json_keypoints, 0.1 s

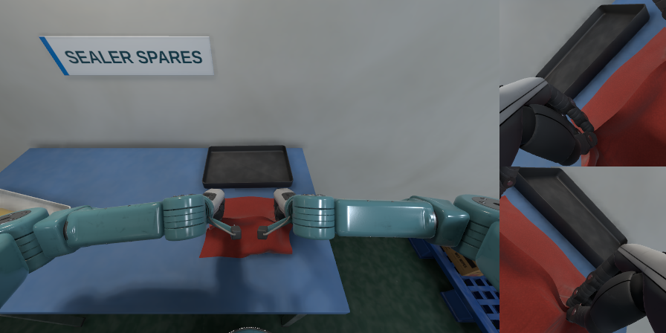R 425 -84 862, 1 0 -100, 100 8 1, 0, tips 15 37 123, 21 46 124, 5 45 124. L 424 88 863, 0 0 -100, -100 6 0, 0, tips 18 -45 121, 20 -59 124, 4 -43 123. Base. Head 0 46. Camera 155 0 1346, 70 0 -72, 0 -100 0
{"right": {"points": [424.5, -84.0, 982.3, 415.3, -84.9, 862.3, 435.3, -83.3, 862.4], "thumb": [14.6, 36.9, 123.4], "index": [21.3, 45.8, 124.1], "middle": [4.6, 44.8, 124.2]}, "left": {"points": [423.1, 87.9, 982.6, 413.7, 88.7, 862.6, 433.6, 87.5, 862.6], "thumb": [17.7, -45.4, 121.3], "index": [20.1, -59.0, 123.8], "middle": [4.3, -43.0, 123.2]}, "base": [0.0, 0.0, 0.000], "head": [0.001, 0.802]}

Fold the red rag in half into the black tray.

{"right": {"points": [429.5, -84.0, 993.8, 420.3, -84.9, 873.7, 440.2, -83.4, 873.9], "thumb": [18.5, 65.9, 110.2], "index": [17.7, 26.8, 113.1], "middle": [5.1, 36.0, 118.8]}, "left": {"points": [426.6, 87.9, 994.1, 417.2, 88.7, 874.0, 437.1, 87.4, 874.1], "thumb": [19.4, -66.7, 110.2], "index": [19.8, -43.6, 117.4], "middle": [5.2, -36.8, 119.1]}, "base": [0.0, 0.1, 0.000], "head": [0.003, 0.802]}
